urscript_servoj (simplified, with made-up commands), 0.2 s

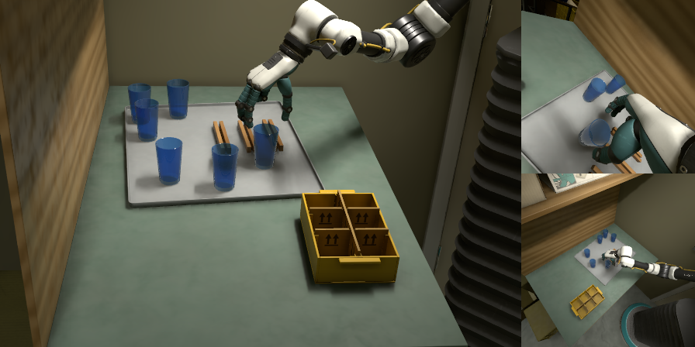R joints 20 30 90 13 -76 26, 525 -457 120, 0 0 -100, 89 -45 0, 69, tips 15 4 125, 23 89 125, 6 89 125, -10 40 66, -21 39 60. Torso joints 454. Base. Camera 1599 365 756, -69 -53 -50, -63 77 4
servoj([0.3434, 0.5179, 1.5626, 0.2350, -1.3221, 0.4505])
rq_move(70)
set_thumb([0.015, 0.004, 0.125])
set_index([0.023, 0.089, 0.125])
set_middle([0.006, 0.089, 0.125])
set_ring([-0.010, 0.040, 0.066])
set_little([-0.021, 0.039, 0.060])
set_torso([0.454])
set_base([0.000, 0.000, 0.0000])

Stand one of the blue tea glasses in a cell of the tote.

servoj([0.3424, 0.5194, 1.5600, 0.2365, -1.3188, 0.4500])
rq_move(72)
set_base([0.000, 0.000, 0.0005])
